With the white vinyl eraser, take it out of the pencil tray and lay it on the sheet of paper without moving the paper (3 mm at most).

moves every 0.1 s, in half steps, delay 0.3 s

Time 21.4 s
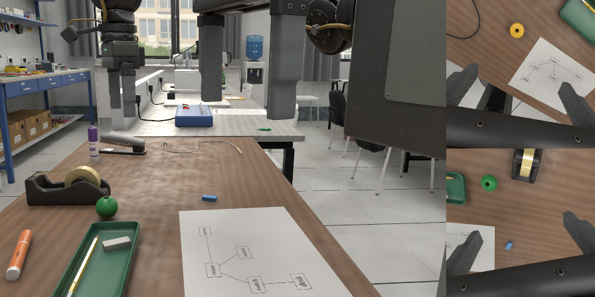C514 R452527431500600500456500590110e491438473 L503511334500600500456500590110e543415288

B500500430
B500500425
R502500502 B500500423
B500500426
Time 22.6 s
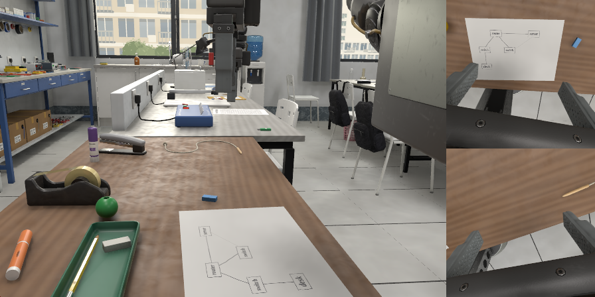C514 R509527497500600500509500600110e564438511 L501511387500600500509500600110e511416326

hold
hold
hold
L488506497500494500460
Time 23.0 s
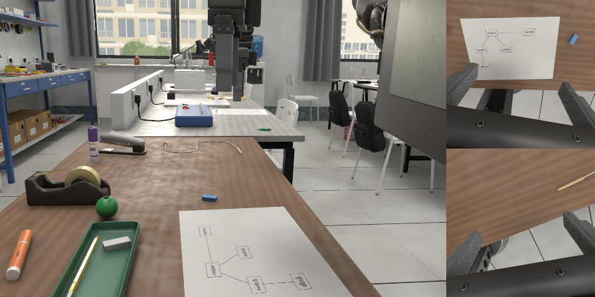C514 R511527498500600500511500599110e569438512 L501511389500600500511500599110e510416329

L469514491500486500460
L444526485500480500460
L426536481500476500500
L414546478500474500460
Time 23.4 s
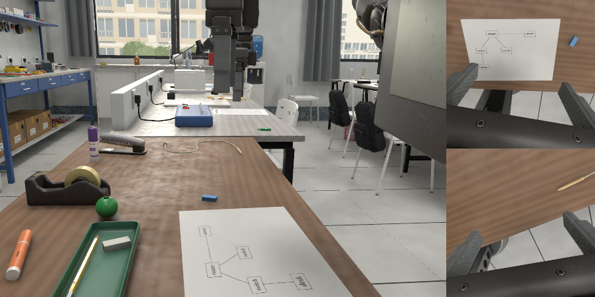C514 R511527498500600500511500599110e568438512 L500512389500600500508500600110e509416329

L414550478500474500460
L416556478500474502466
L418560480500474502500
L424566481500474502500
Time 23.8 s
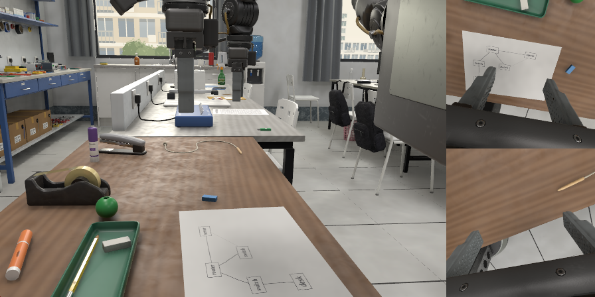C514 R511527498500600500511500599110e568438512 L484520385500600500491500600058e502422328

L430574482500474500500
L444582485500474500500
L457588488500474502500
L475584494500478502500
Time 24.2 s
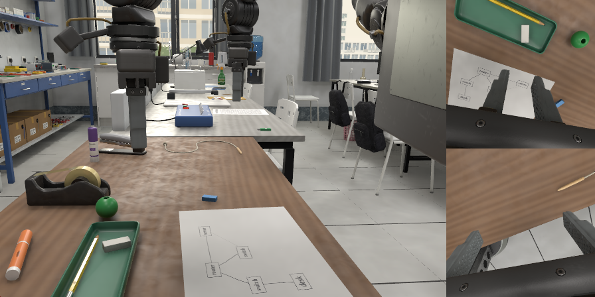C514 R511527498500600500511500599110e568438512 L467533381500600500472500596032e494434328

L490574497500484502500
L500552500500490502500
L502532500
L500516500
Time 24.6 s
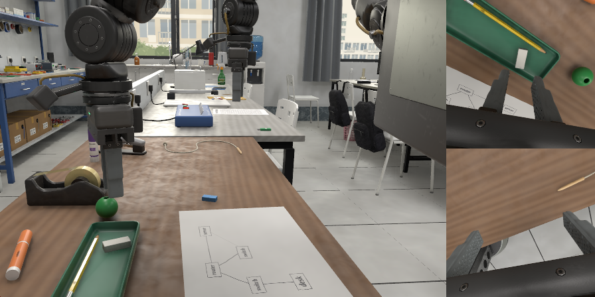C514 R511527498500600500511500599110e568438512 L460551379501600500456501590032e487448330

hold
hold
hold
hold
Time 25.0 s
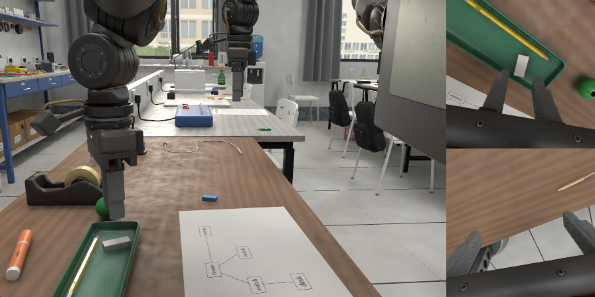C514 R511527498500600500511500599110e568438512 L460557379500600500453500589032e485454330

L502510502
L502524502
L500540502e488540501
L500548502e486550499
L502546500e490542503
L500538500e494530503
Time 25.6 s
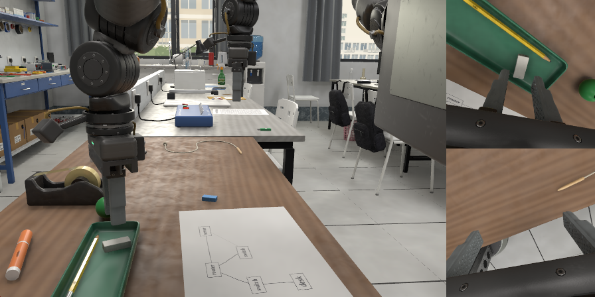C514 R511527498500600500511500599110e568438512 L460560379499600500454500589032e485456331

L500524500e499516506
L502516500
hold
hold
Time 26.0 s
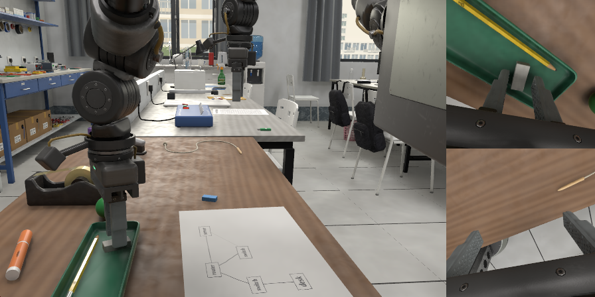C514 R511527498500600500511500599110e568438512 L460569379500600500454500589032e482464331

hold
L500500498500500500468
hold
hold
hold
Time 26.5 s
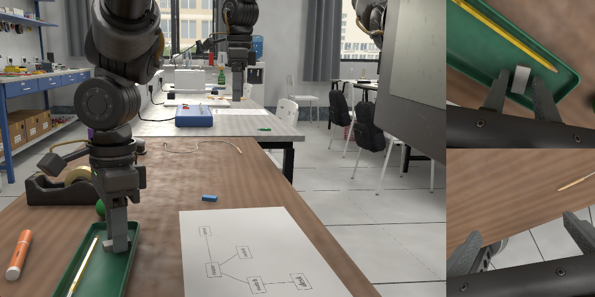C514 R511527498500600500511500599110e568438512 L460571379500600500454500589032e482465332

L500498500
hold
L500492500
L500482500
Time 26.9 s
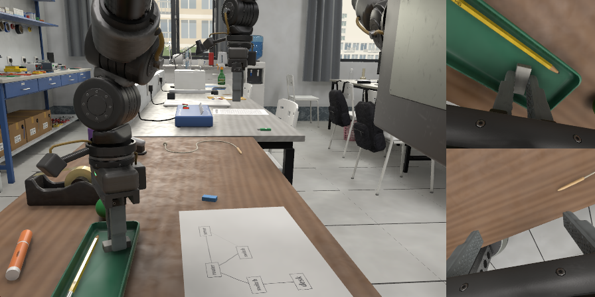C514 R511527498500600500511500599110e568438512 L460571379500600500454500589017e482465332

L500462500
L500438500
L500430500
L502440500
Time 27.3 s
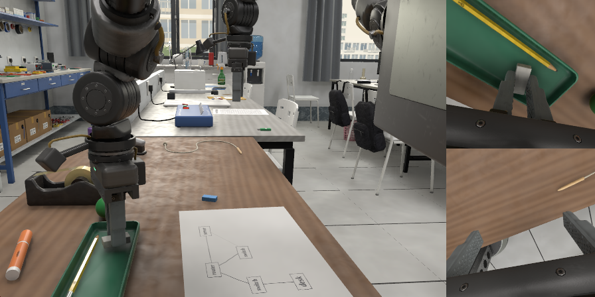C514 R511527498500600500511500599110e568438512 L460568379500600500454500589017e482464332

L502462500
L500484498
hold
hold
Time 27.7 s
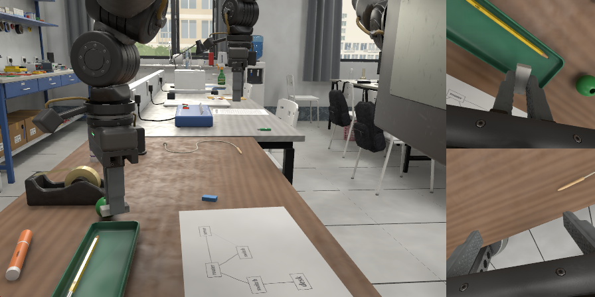C514 R511527498500600500511500599110e568438512 L460555379499600500454500589017e484455330

hold
L516498502
L538496502
L567494504
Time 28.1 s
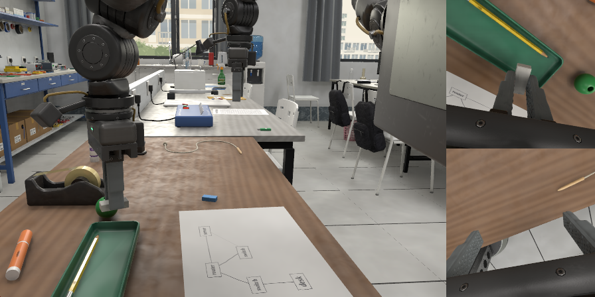C514 R511527498500600500511500599110e568438512 L460554379500600500454500589017e485453329

L593494505
L607494506
L609496508
L609500508
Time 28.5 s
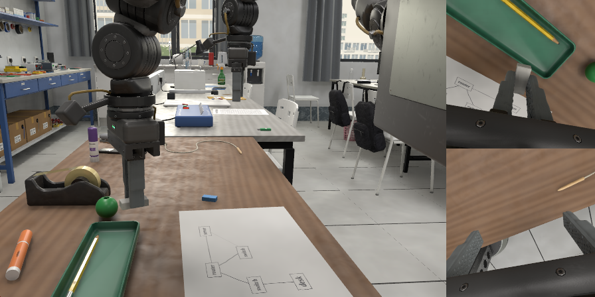C514 R511527498500600500511500599110e568438512 L470554380499600500454500589017e485452328

L609506508
L603524506
L587542504
L558556503
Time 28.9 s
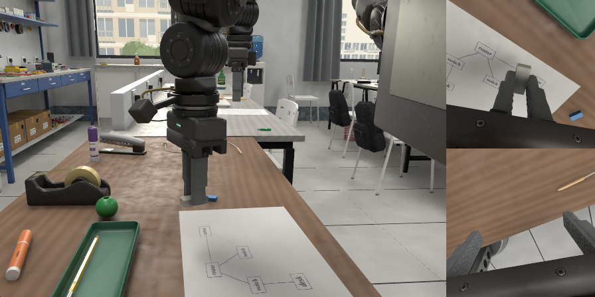C514 R511527498500600500511500599110e568438512 L492553381499600500454500589017e486449329

L528558501
L510548501
L502532500
hold
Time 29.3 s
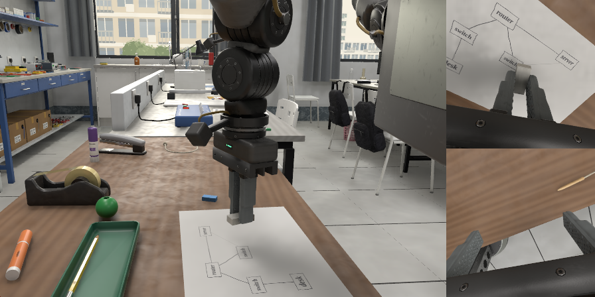C514 R511527498500600500511500599110e568438512 L508562382500600500454500589017e487454337

L500504500
L500500500
hold
hold
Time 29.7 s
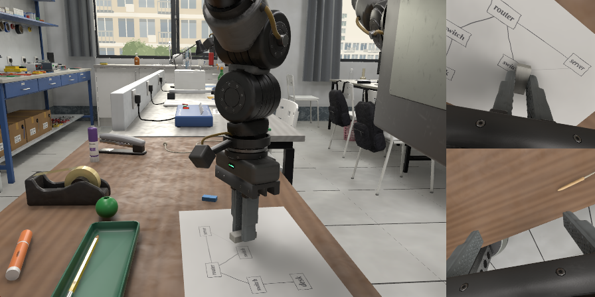C514 R511527498500600500511500599110e568438512 L509568382500600500454500589017e486461339

L500506500
L500512500
L500514500e501506506
L500512500
hold
L502504500
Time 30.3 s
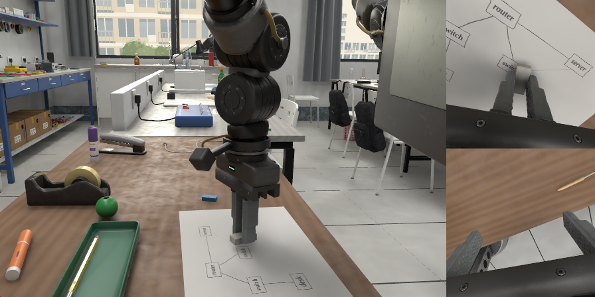C514 R511527498500600500511500599110e568438512 L509570382500600500454500589017e486462340

hold
hold
hold
L500498500500500500515
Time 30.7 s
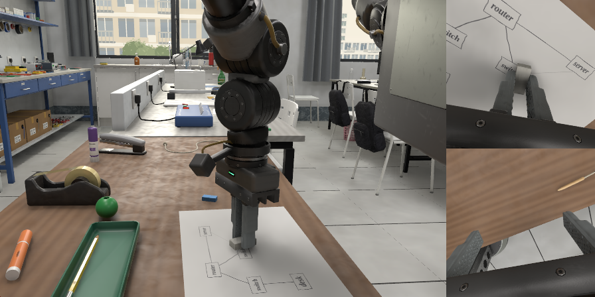C514 R511527498500600500511500599110e568438512 L509571382500600500454500589017e486463340

L500498498500500500513
hold
L500500500
L500496500500500500516
L500490500
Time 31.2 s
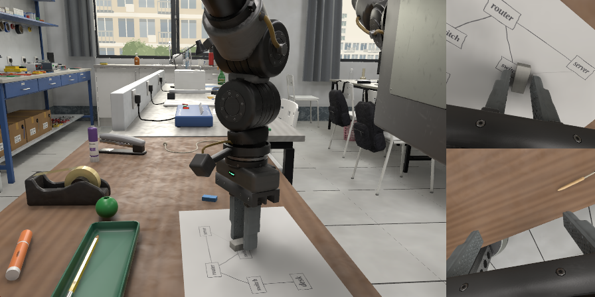C514 R511527498500600500511500599110e568438512 L509571382500600500454500589032e486462340

L500474500
L500454500
L500434500
L500418498
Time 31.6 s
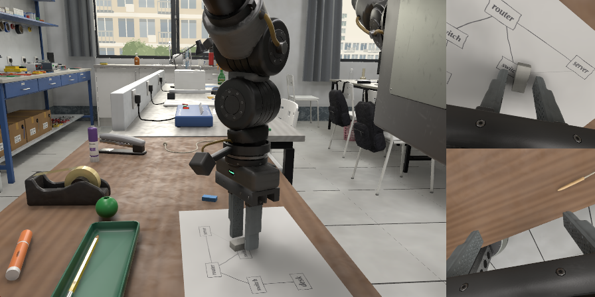C514 R511527498500600500511500599110e568438512 L509570382500600500454500589043e486462340

L500422498
L500438500
L500464500
L500486500
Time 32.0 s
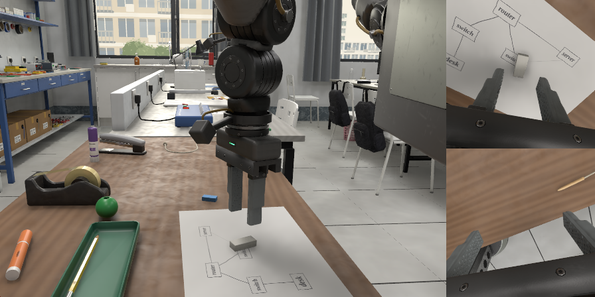C514 R511527498500600500511500599110e568438512 L509558382500600500454500589046e488452337

hold
L500500500
hold
hold
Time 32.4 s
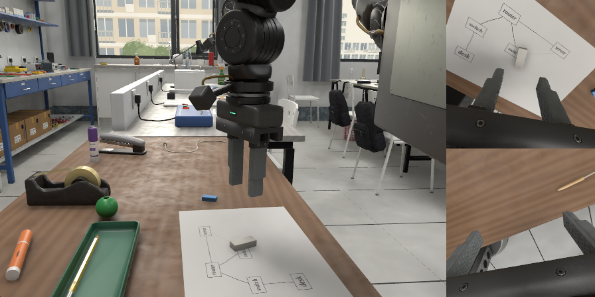C514 R511527498500600500511500599110e568438512 L509549382500600500454500589046e490445334

hold
hold
hold
hold
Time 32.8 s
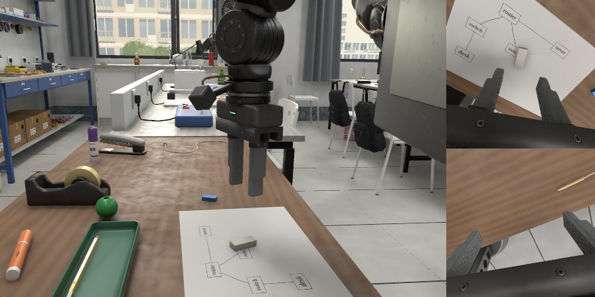C514 R511527498500600500511500599110e568438512 L509549382500600500454500589046e490445334

hold
hold
hold
hold
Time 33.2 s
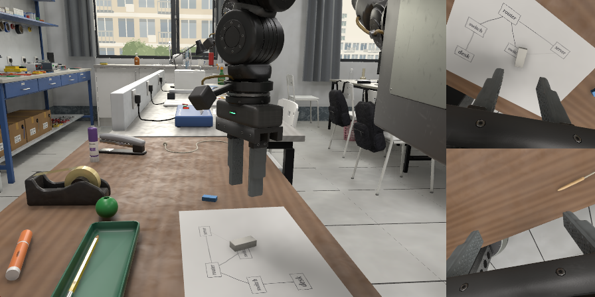C514 R511527498500600500511500599110e568438512 L509549382500600500454500589046e490445334

done
